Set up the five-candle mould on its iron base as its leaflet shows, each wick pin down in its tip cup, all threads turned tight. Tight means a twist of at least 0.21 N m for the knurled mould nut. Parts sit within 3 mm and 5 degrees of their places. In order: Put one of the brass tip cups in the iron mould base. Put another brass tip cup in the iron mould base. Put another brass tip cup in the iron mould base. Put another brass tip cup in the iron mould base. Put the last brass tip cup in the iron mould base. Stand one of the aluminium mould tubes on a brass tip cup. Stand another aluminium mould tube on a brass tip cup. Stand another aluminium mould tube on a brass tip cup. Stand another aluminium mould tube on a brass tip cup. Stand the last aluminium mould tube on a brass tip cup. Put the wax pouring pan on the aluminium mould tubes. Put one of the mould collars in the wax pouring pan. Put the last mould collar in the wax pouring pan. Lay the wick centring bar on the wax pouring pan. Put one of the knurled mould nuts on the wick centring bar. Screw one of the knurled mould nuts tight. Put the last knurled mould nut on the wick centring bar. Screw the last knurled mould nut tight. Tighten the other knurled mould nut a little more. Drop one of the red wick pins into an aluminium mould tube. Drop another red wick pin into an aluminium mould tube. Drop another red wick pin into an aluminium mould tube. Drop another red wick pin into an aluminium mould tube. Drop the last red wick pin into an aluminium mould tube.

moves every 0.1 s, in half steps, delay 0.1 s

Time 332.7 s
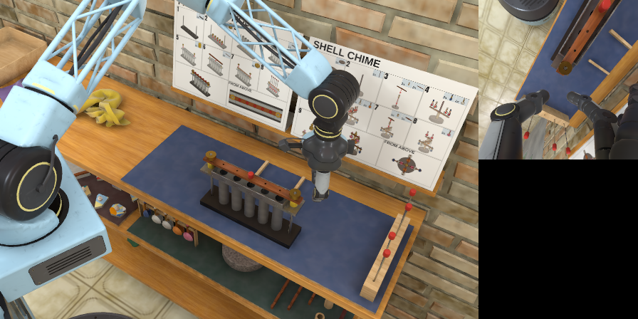C545 R550715444500600503505497600032t500471676i530624657m500526678r470624658e455600486

R599508441500490498500
R597508441500490498500
R597506443498492498500
R593508445498492498500
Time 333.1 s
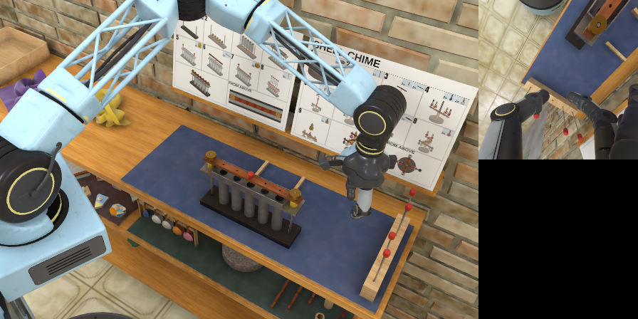C545 R571716432500600502499498600032t500471676i530624657m500526678r470624657e474607476

R582510452500492498500
R564514461500494498500
R541514476
R517512489
